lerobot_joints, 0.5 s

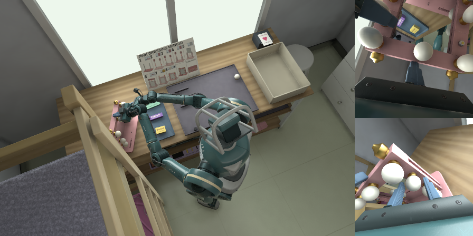R joints 48 13 -34 64 50 -38 15, 713 -67 195, 73 52 -43, 29 -82 -50, 49. L joints 64 -10 -45 53 -14 -78 -117, 712 31 286, 81 29 -51, -35 94 -3, 0. Torso joints 422. Base. Camera -21 467 1800, 22 -35 -91, -90 -43 -6
{"right_j1.pos": 47.8, "right_j2.pos": 12.6, "right_j3.pos": -34.3, "right_j4.pos": 63.8, "right_j5.pos": 50.5, "right_j6.pos": -38.4, "right_j7.pos": 15.1, "right_grip.pos": 44, "left_j1.pos": 64.0, "left_j2.pos": -9.7, "left_j3.pos": -44.8, "left_j4.pos": 53.4, "left_j5.pos": -14.0, "left_j6.pos": -77.6, "left_j7.pos": -117.4, "left_grip.pos": 0, "t1.pos": 421.5, "forward.pos": 0.0, "left.pos": 0.0, "turn_left.pos": 0.0}

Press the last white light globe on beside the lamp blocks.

{"right_j1.pos": 37.7, "right_j2.pos": 23.5, "right_j3.pos": -28.2, "right_j4.pos": 85.6, "right_j5.pos": 49.2, "right_j6.pos": -48.5, "right_j7.pos": 28.8, "right_grip.pos": 49, "left_j1.pos": 63.7, "left_j2.pos": -10.4, "left_j3.pos": -44.2, "left_j4.pos": 49.0, "left_j5.pos": -11.9, "left_j6.pos": -76.5, "left_j7.pos": -117.8, "left_grip.pos": 0, "t1.pos": 420.2, "forward.pos": -0.1, "left.pos": 0.0, "turn_left.pos": 0.0}
